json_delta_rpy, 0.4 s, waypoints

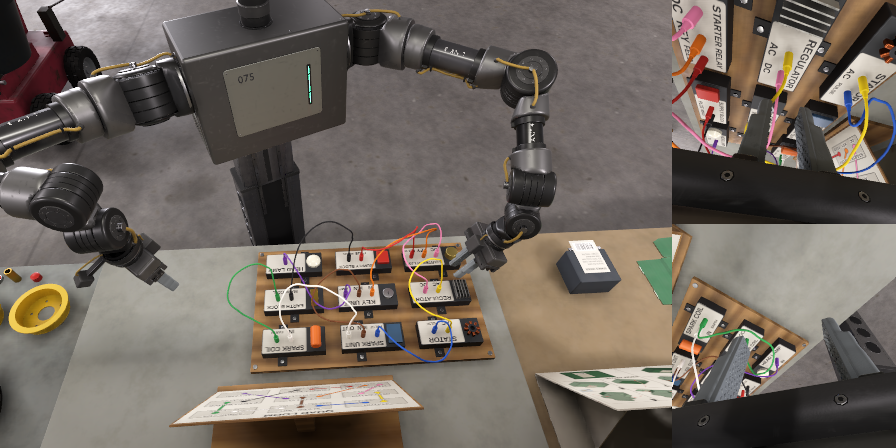R 321 -369 288, -10 19 -98, -90 -45 0, 69. L 542 282 160, -15 -48 -87, 95 -31 0, 24. Base. Camera 884 -239 1032, -55 28 -79, 45 89 0

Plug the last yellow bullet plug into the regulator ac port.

{"right": {"position": {"x": -0.2, "y": -0.5, "z": -0.1}}, "left": {"position": {"x": 14.2, "y": 31.8, "z": 103.9}, "rotation": {"roll": 3.7, "pitch": -1.2, "yaw": -0.5}, "grip": 0.58}, "base": {"forward": 0.2, "left": 0.0, "turn_left": 0.0}}
